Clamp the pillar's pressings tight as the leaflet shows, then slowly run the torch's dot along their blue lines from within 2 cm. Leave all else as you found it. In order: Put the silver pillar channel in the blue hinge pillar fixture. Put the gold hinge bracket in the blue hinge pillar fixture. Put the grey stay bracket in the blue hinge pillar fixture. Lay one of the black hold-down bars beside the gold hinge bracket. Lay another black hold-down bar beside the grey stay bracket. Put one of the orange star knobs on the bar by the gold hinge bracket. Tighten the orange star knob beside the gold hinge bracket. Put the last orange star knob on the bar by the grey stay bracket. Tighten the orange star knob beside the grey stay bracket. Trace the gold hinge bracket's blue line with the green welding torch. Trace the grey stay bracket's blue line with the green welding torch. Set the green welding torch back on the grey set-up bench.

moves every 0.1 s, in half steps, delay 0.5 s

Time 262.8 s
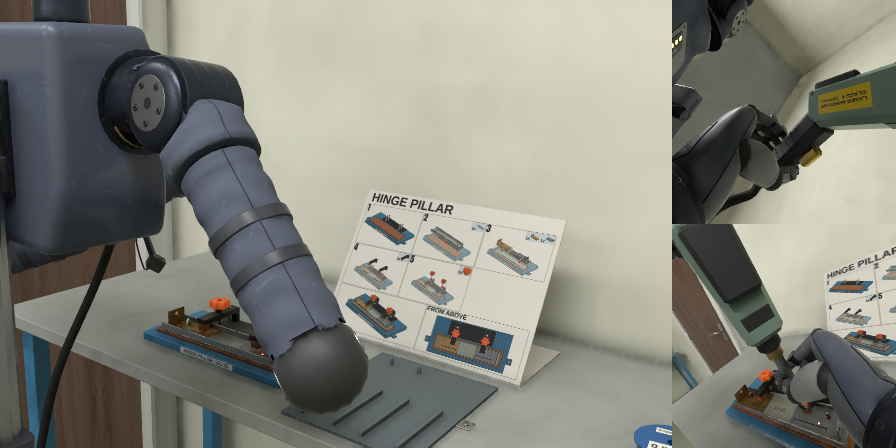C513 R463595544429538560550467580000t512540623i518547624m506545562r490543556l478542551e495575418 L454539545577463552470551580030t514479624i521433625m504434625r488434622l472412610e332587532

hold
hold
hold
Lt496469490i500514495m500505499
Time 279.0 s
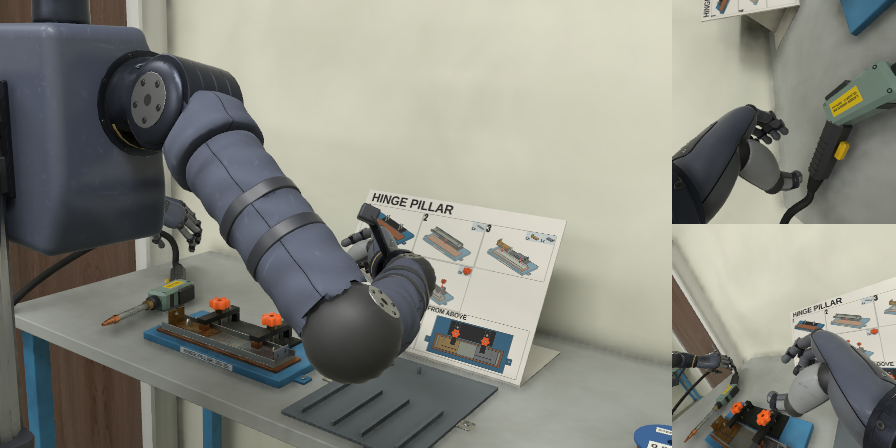C513 R502576534428534561551466579030t515516624i515577625m506544574r490540566l478539559e504562409 L411606646508582557401501513056t515489624i521417626m504418625r488417622l472415609e329511602

L476502429506524496500
L483502451505518498500
L491500469503512499500
L494502477501508498500
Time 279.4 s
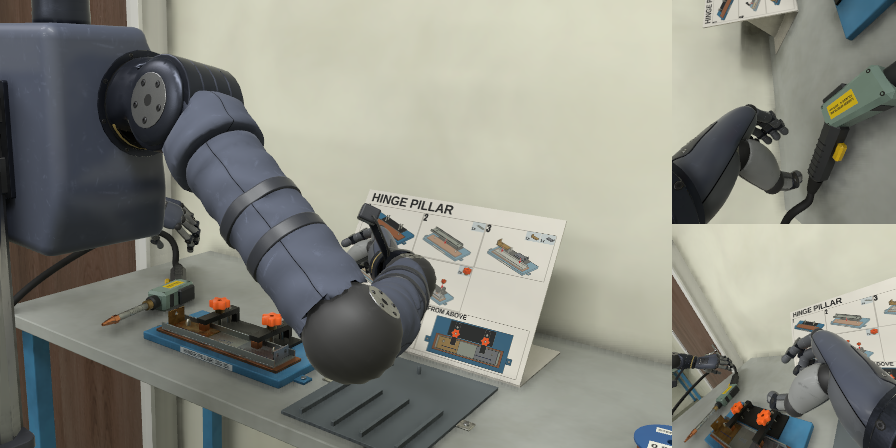C513 R502577533428534561551466579030t515516624i515577625m506544574r490540566l478539559e504562409 L410606642512581558402502518056t515489624i521417626m504418625r488417622l472415609e324513599

L496502478501508498500
L492502476503508499500
L492500476503510499500
L492500476501508498500
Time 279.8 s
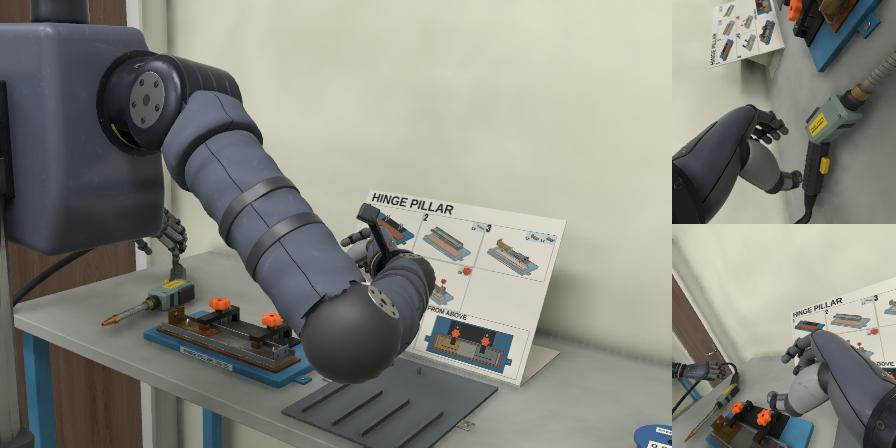C513 R502576533428534561551466579030t515516624i515577625m506544574r490540566l478539559e504562409 L406606629522578559406502533056t515489624i521417626m504418625r488417622l472415609e315517592

L494500481501508498500
Re497500501 L495500484503508499500e493498492
L493502483503506499500e498488499
L495502479502506496500e500490500
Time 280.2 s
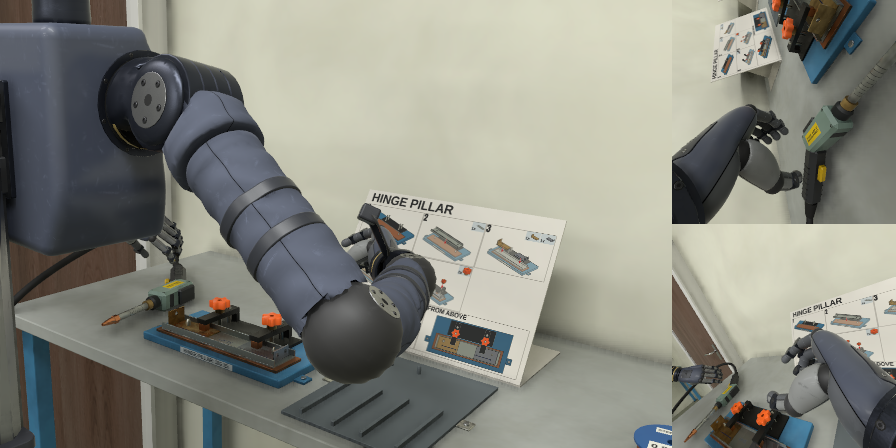C513 R502576533428534561551466579030t515516624i515577625m506544574r490540566l478539559e504562409 L405606624526577559408502539056t515489624i521417626m504418625r488417622l472415609e312518589

L495508475501510498500e496500495
L495502479501510498500e492498494
L493500483501508498500e492500494
L492502480501508498500e492498494
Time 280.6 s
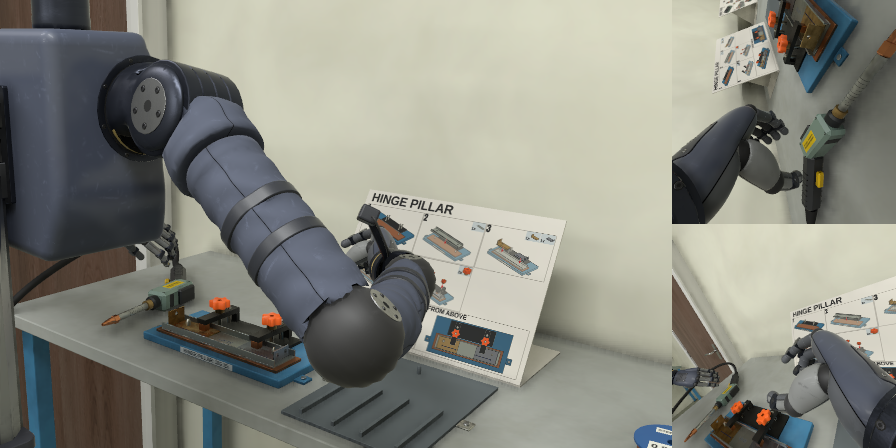C513 R502576533428534561551466579030t515516624i515577625m506544574r490540566l478539559e504562410 L404605620529576558410501543056t515489624i521417626m504418625r488417622l472415609e310517587

L495502479500508500500e494498495
Re500502500 L491502464503512499500e496488495
L482504439506522496500
L475516422508528497500
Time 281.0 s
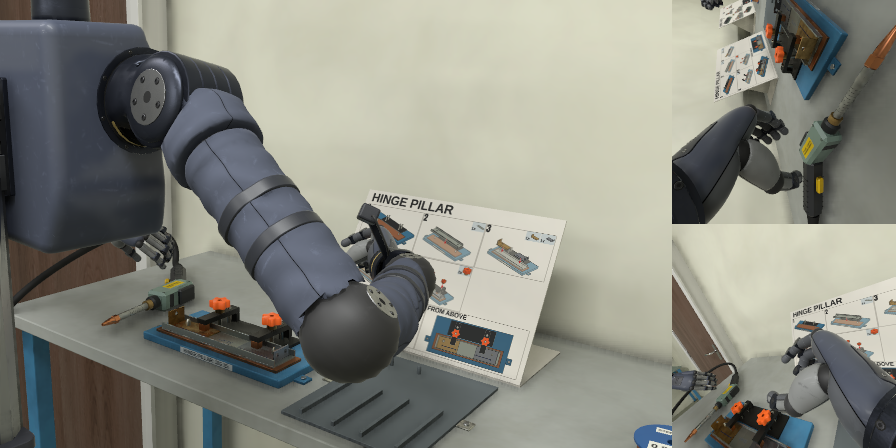C513 R502576533428534561551466579030t515516624i515577625m506544574r490540566l478539559e503562410 L403606616533575558412502548056t515489624i521417626m504418625r488417622l472415609e309517585

L476528429508526497500
L488538458504514497500
L497542485
L501532498500502500500
